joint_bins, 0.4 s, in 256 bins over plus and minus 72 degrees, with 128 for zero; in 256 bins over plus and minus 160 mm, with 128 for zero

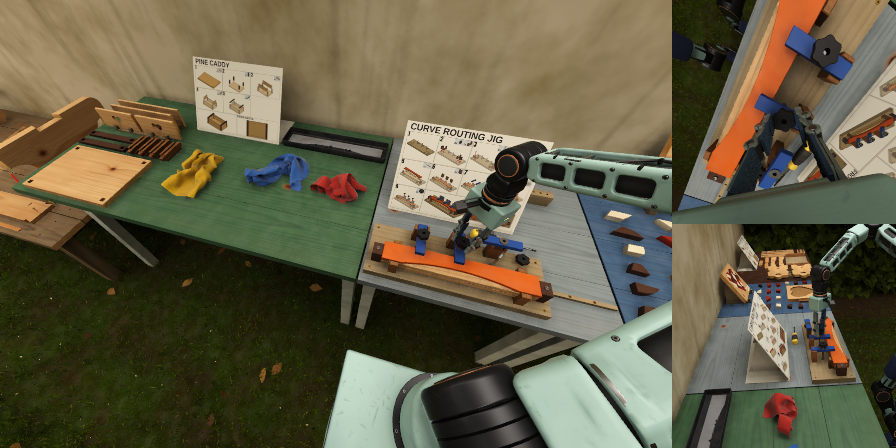R joints 59 60 69 111 -66 62 -95, 483 -79 915, 0 1 -100, 72 70 0, 35. Torso joints 401. Base. Camera -9 155 1529, 58 16 -79, 27 -96 0

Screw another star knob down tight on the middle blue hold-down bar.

122 117 116 128 139 117 213 37 128 128 128 128
